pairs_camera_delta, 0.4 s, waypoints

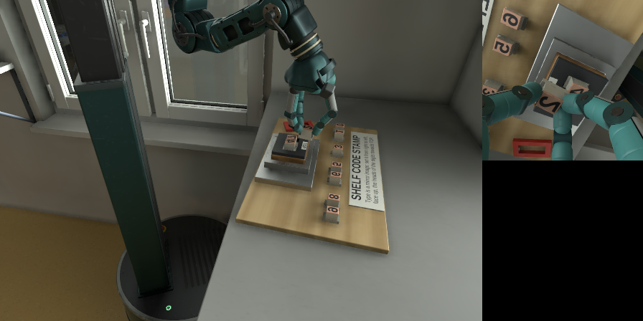R 132 -77 703, -3 81 58, -93 -23 27, 14, tips 0 -31 154, 7 4 151, -7 4 152. Base. Camera 463, -1 -82 -57

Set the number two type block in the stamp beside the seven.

position x=-19 y=-19 z=+38 rotation rx=+0.6 ry=-4.6 rz=-1.1 grip=-14 thumb thumb_x=+0 thumb_y=+20 thumb_z=-7 index index_x=-6 index_y=-3 index_z=-3 middle middle_x=+13 middle_y=-8 middle_z=-11 | base forward=+0 left=+0 turn_left=+0.0
